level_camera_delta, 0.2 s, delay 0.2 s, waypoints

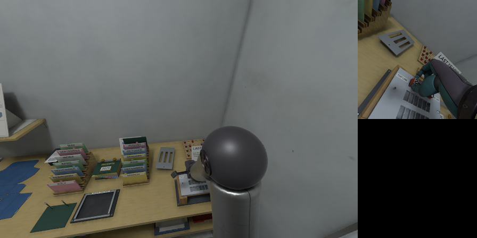R 61 667 429, 4 100 6, -13 -5 99, 6, tips 15 32 125, 16 61 125, 6 45 63, -10 43 56, -22 42 51. Base. Camera 785, 0 54 84, 100 0 0

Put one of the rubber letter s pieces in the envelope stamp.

R501511500500500500494t500503499i500496499m500499503r500499503l501499502 B500500500
